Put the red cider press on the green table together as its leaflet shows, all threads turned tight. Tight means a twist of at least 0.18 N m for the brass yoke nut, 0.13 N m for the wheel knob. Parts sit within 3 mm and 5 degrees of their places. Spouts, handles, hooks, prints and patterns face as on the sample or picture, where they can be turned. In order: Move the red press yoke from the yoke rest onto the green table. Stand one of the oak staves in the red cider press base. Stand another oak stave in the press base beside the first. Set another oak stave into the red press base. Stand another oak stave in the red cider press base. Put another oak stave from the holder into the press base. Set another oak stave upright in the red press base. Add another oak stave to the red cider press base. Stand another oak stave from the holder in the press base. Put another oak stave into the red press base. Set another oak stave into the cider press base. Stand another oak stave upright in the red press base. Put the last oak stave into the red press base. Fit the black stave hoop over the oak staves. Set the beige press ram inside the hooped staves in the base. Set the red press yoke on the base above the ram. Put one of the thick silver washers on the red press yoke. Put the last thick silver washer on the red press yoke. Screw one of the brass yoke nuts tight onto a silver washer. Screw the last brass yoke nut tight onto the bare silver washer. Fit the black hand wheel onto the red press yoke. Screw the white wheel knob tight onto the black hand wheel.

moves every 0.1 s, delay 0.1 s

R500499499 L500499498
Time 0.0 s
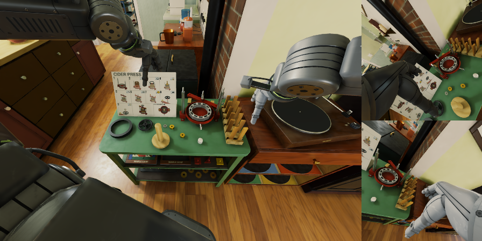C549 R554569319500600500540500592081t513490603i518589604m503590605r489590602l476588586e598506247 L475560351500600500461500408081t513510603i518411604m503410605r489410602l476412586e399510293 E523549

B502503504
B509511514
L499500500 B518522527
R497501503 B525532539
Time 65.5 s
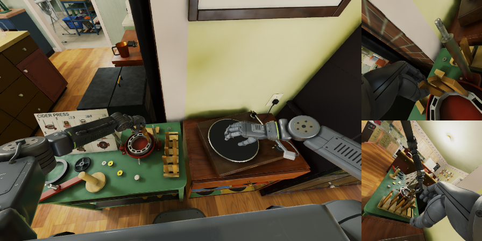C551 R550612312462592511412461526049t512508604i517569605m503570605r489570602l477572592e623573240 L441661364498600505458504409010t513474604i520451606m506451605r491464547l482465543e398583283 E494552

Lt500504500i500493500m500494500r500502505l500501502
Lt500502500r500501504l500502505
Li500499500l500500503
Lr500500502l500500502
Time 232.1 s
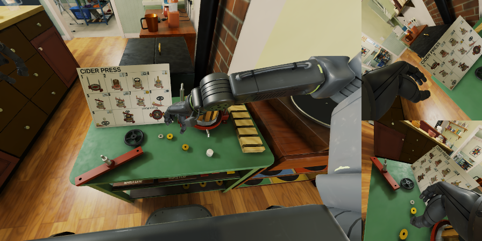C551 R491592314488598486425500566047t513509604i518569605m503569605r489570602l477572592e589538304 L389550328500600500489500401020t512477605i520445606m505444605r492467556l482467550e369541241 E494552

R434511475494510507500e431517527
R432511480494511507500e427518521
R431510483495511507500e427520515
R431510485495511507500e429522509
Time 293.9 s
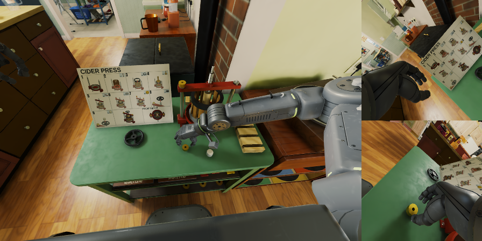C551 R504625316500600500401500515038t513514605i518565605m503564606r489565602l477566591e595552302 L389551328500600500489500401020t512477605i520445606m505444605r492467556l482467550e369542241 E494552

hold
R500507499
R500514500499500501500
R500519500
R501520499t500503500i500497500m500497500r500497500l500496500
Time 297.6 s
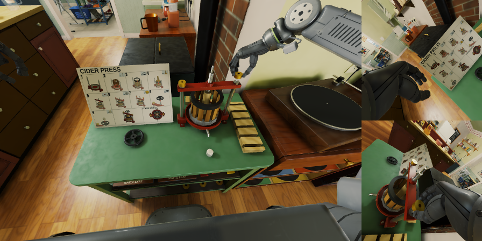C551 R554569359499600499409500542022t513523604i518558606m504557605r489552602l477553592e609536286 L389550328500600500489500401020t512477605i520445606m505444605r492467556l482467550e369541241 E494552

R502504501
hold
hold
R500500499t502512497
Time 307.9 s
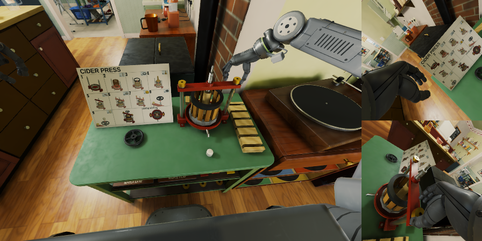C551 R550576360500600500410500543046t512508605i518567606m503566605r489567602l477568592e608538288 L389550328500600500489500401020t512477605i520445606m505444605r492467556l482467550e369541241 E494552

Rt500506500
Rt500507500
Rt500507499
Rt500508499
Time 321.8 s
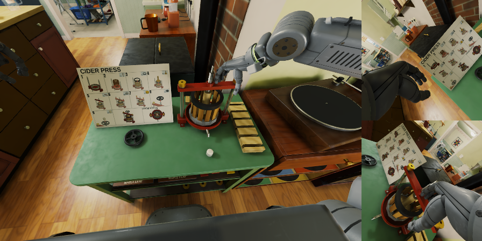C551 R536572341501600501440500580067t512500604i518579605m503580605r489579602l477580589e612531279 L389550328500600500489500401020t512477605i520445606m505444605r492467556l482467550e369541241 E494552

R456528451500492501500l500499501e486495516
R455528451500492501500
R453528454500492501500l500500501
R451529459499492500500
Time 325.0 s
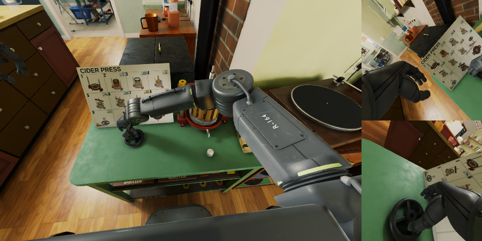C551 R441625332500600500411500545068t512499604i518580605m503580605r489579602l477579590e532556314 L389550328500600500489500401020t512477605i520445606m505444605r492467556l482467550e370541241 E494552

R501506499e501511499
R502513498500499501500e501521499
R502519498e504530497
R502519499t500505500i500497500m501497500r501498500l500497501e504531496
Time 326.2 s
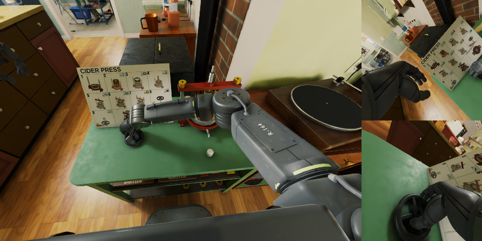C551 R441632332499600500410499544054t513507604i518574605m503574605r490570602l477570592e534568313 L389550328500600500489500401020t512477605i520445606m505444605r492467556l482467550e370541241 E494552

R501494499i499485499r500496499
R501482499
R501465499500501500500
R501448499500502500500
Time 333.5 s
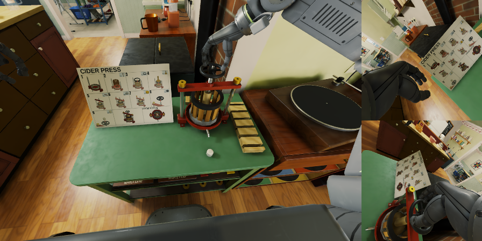C551 R526554345499600499414500551042t513512604i518566605m503567605r489567602l477569592e601534294 L389550328500600500489500401020t512477605i520445606m505444605r492467556l482467550e369541241 E494552

R510525433499477500500t500502500i500498500m500497500e528516472
R509529434499477500500t500504500i500496500m500497500e526515471
R508535438499477500500t500511498i500492499m500494499
R507544445500477500500t500501500i500499500m500499500
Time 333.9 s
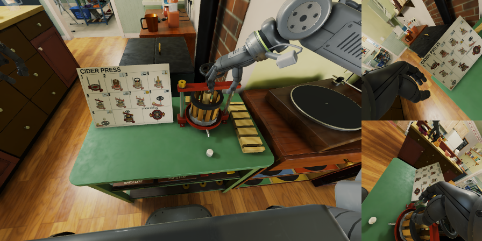C551 R528563324500600499404500528034t513517604i518563605m503565605r489564602l477566592e611540284 L389550328500600500488500401020t512477605i520445606m505444605r492467556l482467550e369541241 E494552

R506554457500478500500t500496500i500502500
R504562471500478500500
R503567483499478500500
R501569491499477500500
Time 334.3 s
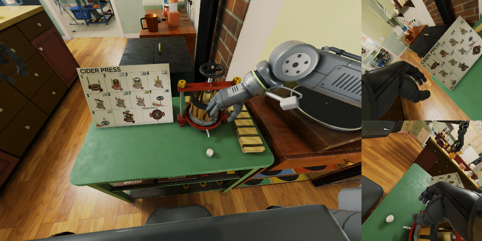C551 R530578312500600500400500506034t513517604i518563605m503564605r489564602l477566592e616547277 L389550328500600500488500401020t512477605i520445606m505444605r492467556l482467550e369541241 E494552

R501570496500477500500e493521511
R501571497500478500500e491522513
R501567498501479500500e490521514
R501561498501481500500e488520515
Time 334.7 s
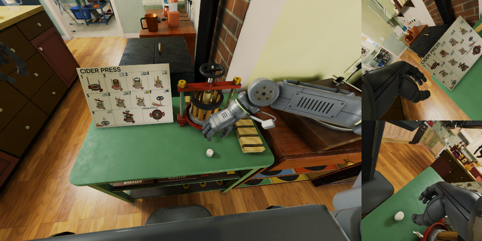C551 R530604310501600499403500477036t513515604i518563605m503564605r489564602l477566592e615554280 L389550328500600500489500401020t512477605i520445606m505444605r492467556l482467550e369541241 E494552

R501549499501484501500
R501537499501488500500
R501525499501492500500
hold
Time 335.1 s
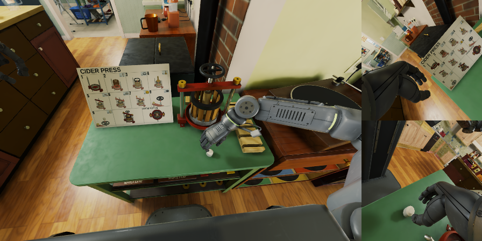C551 R530620310500600500408500460036t513515604i518563605m503564605r489564602l477566592e612560284 L389551328500600500489500401020t512477605i520445606m505444605r492467556l482467550e369541241 E494552

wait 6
R500500500
hold
hold
hold
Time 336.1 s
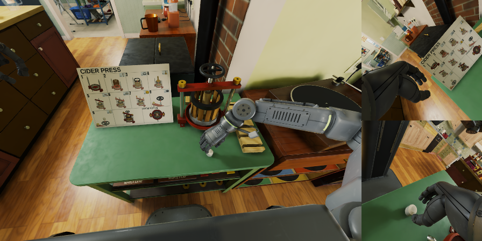C551 R530622310500600500409501458036t513515604i518563605m503564605r489564602l477566592e611562285 L389551328500600500489500401020t512477605i520445606m505444605r492467556l482467550e369541241 E494552

R500507499500497501500
R500515499500494501500
R500522499500494501500
R500523499500496500500t500502500i500498500m500497500r500497500l500498500
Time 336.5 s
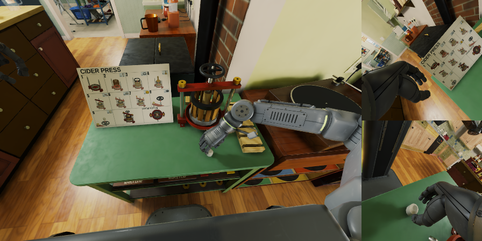C551 R530625310500600500411500454036t513515604i518563605m503564605r489564602l477566592e610563285 L389551328500600500489500401020t512477605i520445606m505444605r492467556l482467550e369541241 E494552

R500517500500498500500t500508500i500492500m500492500r500491500l500493500
R500510499t500511500i500489500m500488500r500489500l500489500
Rt500502500i499500500m501500500r500496500l500495500
Rt500505499i500499499m500501499r500498500l500497500
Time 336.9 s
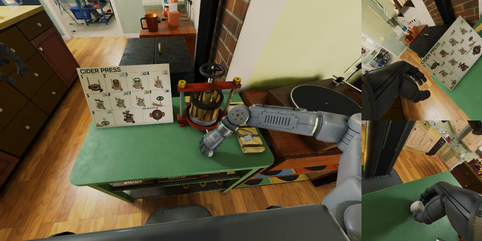C551 R530631310500600500412500452022t513521604i518557605m503555605r489555602l477557592e609566286 L389551328500600500489500401020t512477605i520445606m505444605r492467556l482467550e369541241 E494552

Rt501511497i500496499m500501499
Rt501512497i500494499m500498499
Ri500493499m500497500r500498500l500498500
Ri499491498m500496499
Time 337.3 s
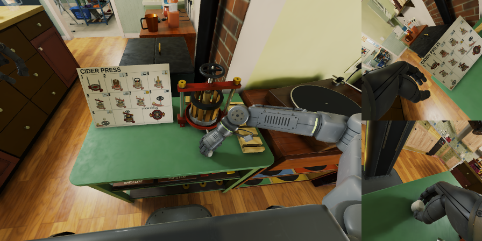C551 R530631310500600500412500452022t513524603i518559605m503557605r489555602l477556592e609566287 L389551328500600500489500401020t512477605i520445606m505444605r492467556l482467550e369541241 E494552

R501493499l500498500
R501482499500501500500t501510498r500499500
R501465500500503500500
R500450500500506500500
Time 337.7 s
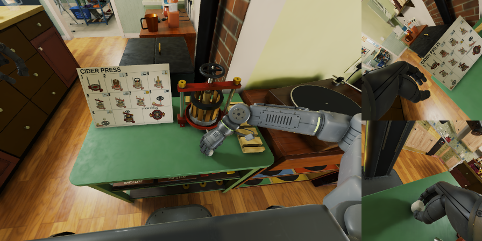C551 R530628310500600500412500453021t512523604i517558605m503556605r489553602l477554592e609565286 L389551328500600500489500401020t512477605i520445606m505444605r492467556l482467550e369541241 E494552

R500439499500509500500e510474492
R500434499500511500500
R500431499500512500500
R500430499500512500500
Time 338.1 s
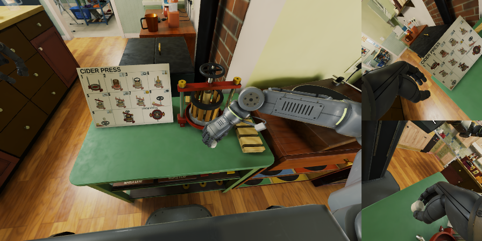C551 R530608310500600500408500462021t512523604i517558605m503556605r489553602l477554592e612557284 L389550328500600500489500401020t512477605i520445606m505444605r492467556l482467550e369541241 E494552

R501430498499512500500
R501430499499512500500
R500430499499512500500
R500430501500512500500e497475501
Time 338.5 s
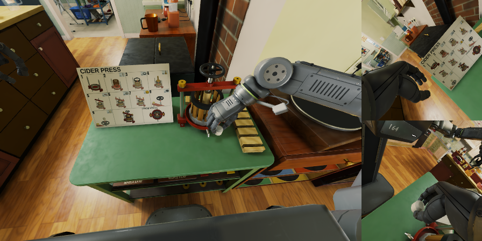C551 R530585310500600500403500475021t512523604i517558605m503556605r489553602l477554592e614550281 L389550328500600500489500401020t512477605i520445606m505444605r492467556l482467550e369541241 E494552

R499432507500512500500e496476504
R499435517500512500500e490475510
R498444531500512501500e485475515
R497456545500512500500e481470517
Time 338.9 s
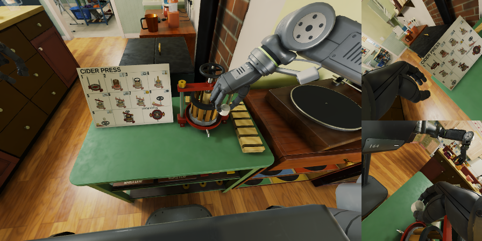C551 R530563313500600500401500488021t512523604i517558605m503556605r489553602l477554592e613542282 L389550328500600500489500401020t512477605i520445606m505444605r492467556l482467550e369541241 E494552

R497469557500512500500e477470519
R497479563500512500500e474470520
R498485567501512500500e472477522
R498489568501512500500e469481524
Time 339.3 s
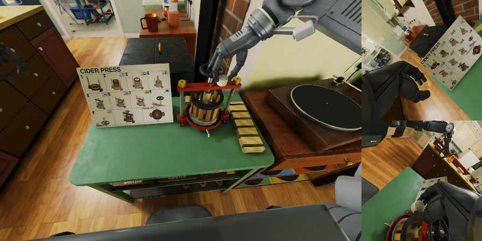C551 R529553332500600499400500502021t512523604i517558605m503556605r489553602l477554592e606533288 L389550328500600500489500401020t512477605i520445606m505444605r492467556l482467550e369541241 E494552

R497493565501512500500e467482523
R497497559501511500500e468486521
R498502546502509500500
R500508529
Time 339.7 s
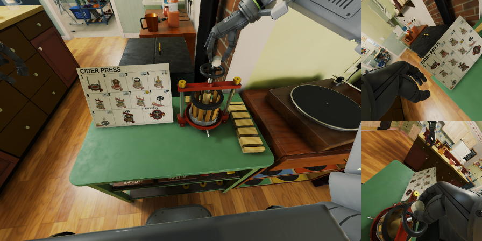C551 R528550352499600499401500514021t512523604i517558605m503556605r489553602l477554592e596527295 L389550328500600500489500401020t512477605i520445606m505444605r492467556l482467550e369541241 E494552

R501512514
R501510505
R501506501
hold
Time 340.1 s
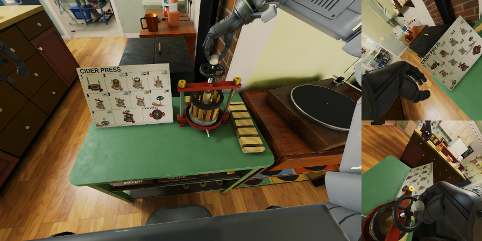C551 R528553358500600500402500518021t512523604i517558605m503556605r489553602l477554592e593527298 L389550328500600500489500401020t512477605i520445606m505444605r492467556l482467550e369541241 E494552

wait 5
R501499498
hold
hold
hold
R502503499498500500500
R503505499497500501500
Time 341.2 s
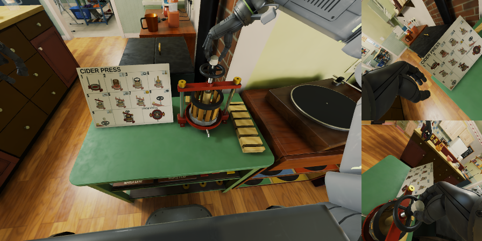C551 R528554358500600500402500518021t512523604i517558605m503556605r489553602l477554592e593527298 L389550328500600500489500401020t512477605i520445606m505444605r492467556l482467550e369541241 E494552

R502505498497500501500
hold
R501502498
R501503499
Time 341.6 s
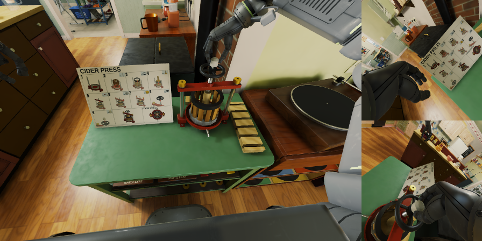C551 R528555358499600497402499518021t512523604i517558605m503556605r489553602l477554592e593528298 L389550328500600500489500401020t512477605i520445606m505444605r492467556l482467550e369541241 E494552

R501504499
R501504499
R501503499
hold
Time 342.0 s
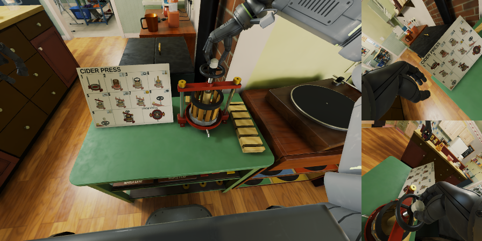C551 R528556358499600497402499518021t512523604i517558605m503556604r489553602l477554592e594529298 L389550328500600500489500401020t512477605i520445606m505444605r492467556l482467550e369541241 E494552

hold
R498501499501500499500t501508498i500494499
R495502499503500499500t501503500i500498500m500499500
R494502499t500499500i500501500m500501500r500501500l500501500
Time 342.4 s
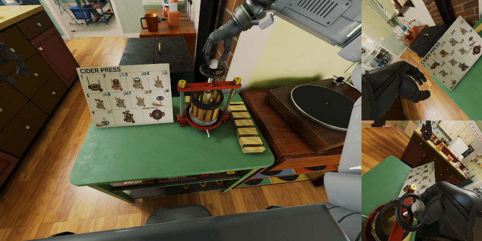C551 R528557358499600498402500518021t512523604i517558605m503556604r489553602l477554592e594529298 L389550328500600500489500401020t512477605i520445606m505444605r492467556l482467550e369541241 E494552

R494502500i500502500m500502500r500502500l500502500
R494502500t500500499i500504500m500503500r500503500l500503500
R494502500t501501499i500504500m500503500r500503500l500503500
R492502497t501498499i500506500m500506500r500507500l500507500
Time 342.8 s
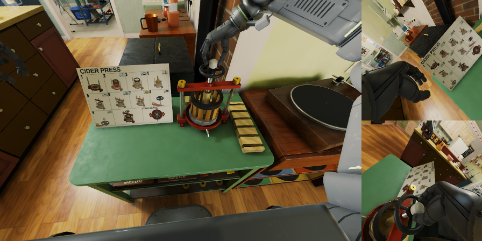C551 R526557358500600500402500518030t511516604i517560605m503558604r489555602l477557592e593529299 L389550328500600500489500401020t512477605i520445606m505444605r492467556l482467550e369541241 E494552

R489502493500500500500t502497500i500505500m500506501r500511500l500511500
R486501492
R485501493m500503500e495495502
R485501498t504506501
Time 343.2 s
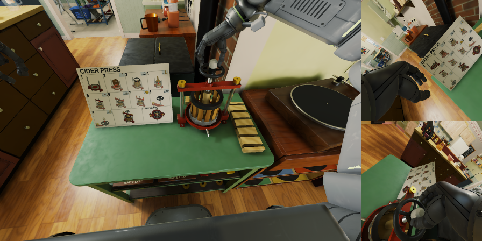C551 R523557357500600500402500518046t511506604i517565605m503564605r489565602l477567592e592529299 L389550328500600500489500401020t512477605i520445606m505444605r492467556l482467550e369541241 E494552

R486501503t502509500m500501500
R489501508t500512500
R493501512t497514500
R498501514t493513500
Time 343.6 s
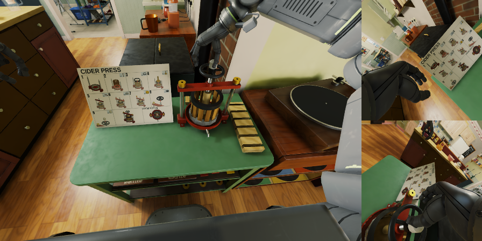C551 R519558358500600499402501518044t521509604i517566605m503566605r489566602l477568592e590527301 L389551328500600500489500401020t512477605i520445606m505444605r492467556l482467550e369542242 E494552

R504501514t492509500
R511502512t489502500
R515501507t489497500
R517501501t490492500
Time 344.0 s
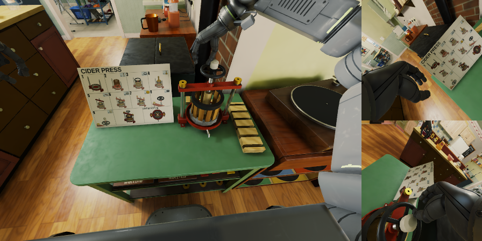C551 R520558361500600499402500518027t515526603i517566605m503566605r489566602l477568592e588528302 L389551328500600500489500401020t512477605i520445606m505444605r492467556l482467550e370541241 E494552

R516501495t493487501
R513500490t498485501
R509499486t502485501
R502499485t506488501
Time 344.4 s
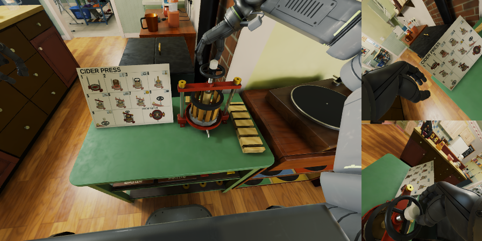C551 R524558360500600500402500518036t504517603i517566605m503566605r489566602l477568592e590529301 L389551328500600500489500401020t512477605i520445606m505444605r492467556l482467550e369541240 E494552

R497499485t508492501
R492499488t509497501
R489499492t509502501
R487500498t508505501e492495503
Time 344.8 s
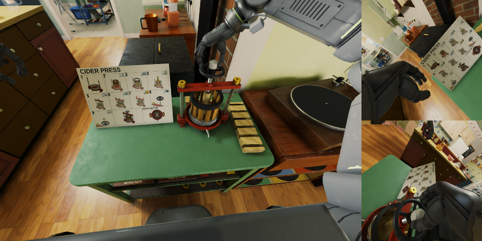C551 R523558356500600500402500518049t509504604i517566605m503566605r489566602l477568592e592529299 L389550328500600500489500401020t512477605i520445606m505444605r492467556l482467550e369542241 E494552

R487500503t506508500e488495506
R490500508t502511500
R494500512t499513500
R499500514t495513500
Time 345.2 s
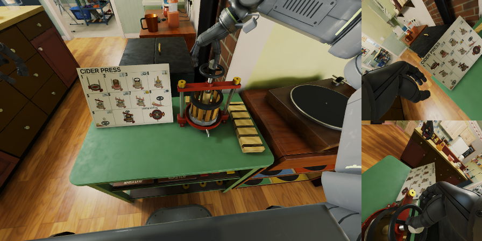C551 R519558358500600499402500518047t522506604i517566605m503566605r489566602l477568592e590527301 L389550328500600500489500401020t512477605i520445606m505444605r492467556l482467550e369541241 E494552

R504501514t491511500
R510501512t488505500
R515502508t487499500
R517502502t488493500
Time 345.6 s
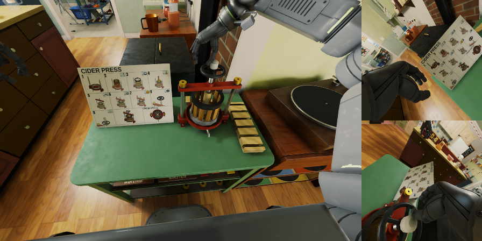C551 R519558361500600499402500518029t520524603i517566605m503566605r489566602l477568592e588528303 L389551329500600500489500401020t512477605i520445606m505444605r492467556l482467550e370541241 E494552

R518501496t491488501
R518501490t495484502
R518501486t500482502
R513500488t505485502
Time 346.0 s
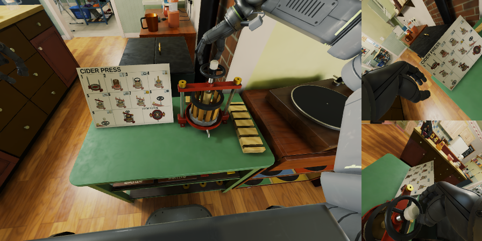C551 R524558360500600500402500518035t504518603i517566605m503566605r489566602l477568592e590529300 L389551328500600500489500401020t512477605i520445606m505444605r492467556l482467550e369541240 E494552

R507499492t507490501
Rt506500501
Rt504504500
Rt502506500
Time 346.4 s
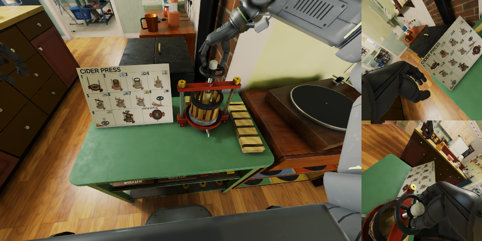C551 R526558358500600500402500518045t511508605i517566605m503566605r489566602l477568592e593529299 L389550328500600500489500401020t512477605i520445606m505444605r492467556l482467550e369541241 E494552

hold
R498500497
R491500494
R486500492
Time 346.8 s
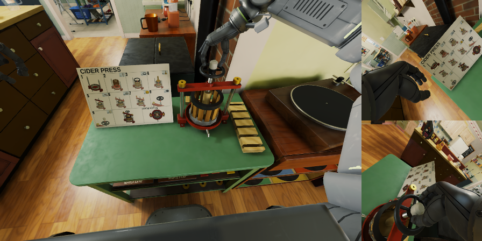C551 R526558358500600500402500518040t512513604i517566605m503566605r489566602l477568592e593529299 L389550328500600500489500401020t512477605i520445606m505444605r492467556l482467550e369541241 E494552

R485499493
R485499496t502504500
R485499500t502508500e490495505
R487500506t500510500
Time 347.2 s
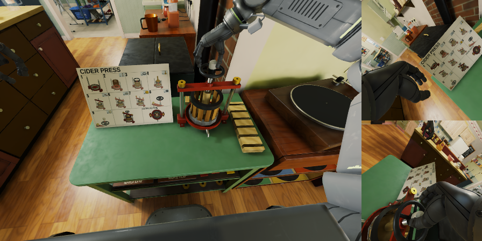C551 R521558356500600500402500518048t514505605i517566605m503566605r489566602l477568592e592529300 L389550328500600500489500401020t512477605i520445606m505444605r492467556l482467550e369541241 E494552

R490500510t497512499
R496500513t494513499
R502500515t491511499
R506501517t489505500
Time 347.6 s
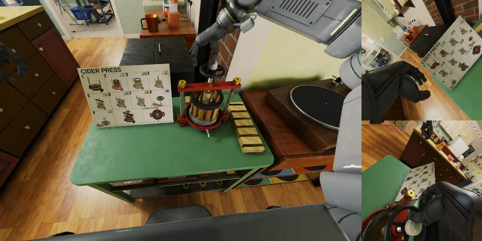C551 R518558359500600500402500518035t521518604i517566605m503566605r489566602l477568592e589528302 L389551329500600500489500401020t512477605i520445606m505444605r492467556l482467550e369542242 E494552

R506501519t489499500
R509501516t491494500
R516499508t496493500
R522499497t502493501
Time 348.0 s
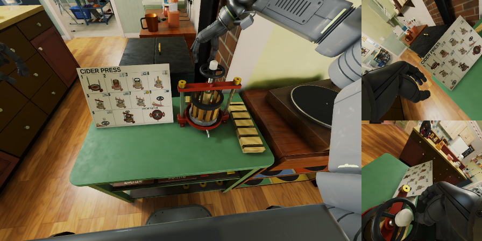C551 R520558364500600499402500518034t509519603i517566605m503566605r489566602l477568592e585529303 L389551328500600500489500401020t512477605i520445606m505444605r492467556l482467550e369541241 E494552

R524499488t504495501
R516499483t504497501
R503499482e512496490
R493500483e505496495
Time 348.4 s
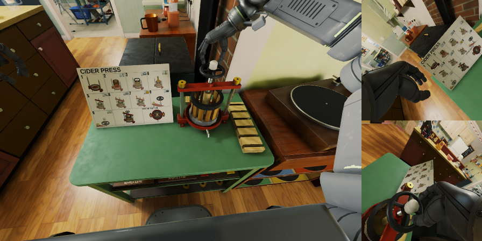C551 R526558361500600500402500518039t512514604i517566605m503566605r489566602l477568592e590530301 L389550328500600500489500401020t512477605i520445606m505444605r492467556l482467550e369542241 E494552

R489500484
R489500487
R488499490t503504500
R491499490t504507500
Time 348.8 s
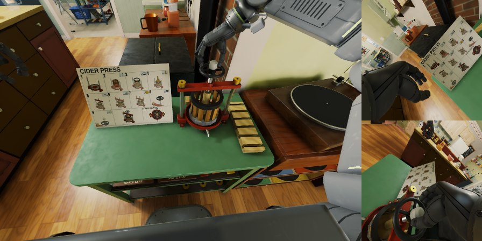C551 R523558357500600500402500518046t510507605i517566605m503566605r489566602l477568592e592528299 L389550328500600500489500401020t512477605i520445606m505444605r492467556l482467550e369541241 E494552

R498499487t505510500
R506499490t507513500
R514499501t505513499
R513499510t501504500
